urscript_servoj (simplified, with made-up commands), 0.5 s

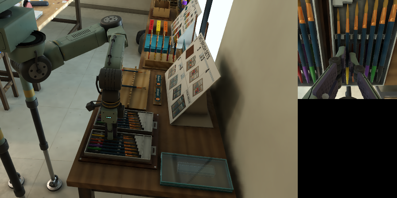R joints -49 101 85 135 -101 -84 -86, 542 -119 841, 0 -3 -100, 0 -100 3, 5. Torso joints 618. Base. Camera 661 -756 1517, 1 79 -61, 99 6 10
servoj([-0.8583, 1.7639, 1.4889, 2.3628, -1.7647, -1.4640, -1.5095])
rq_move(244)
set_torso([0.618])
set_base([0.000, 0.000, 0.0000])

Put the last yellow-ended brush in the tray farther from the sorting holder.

servoj([-0.8576, 1.7624, 1.4919, 2.3629, -1.7617, -1.4631, -1.5099])
rq_move(212)
set_base([0.000, 0.000, 0.0001])
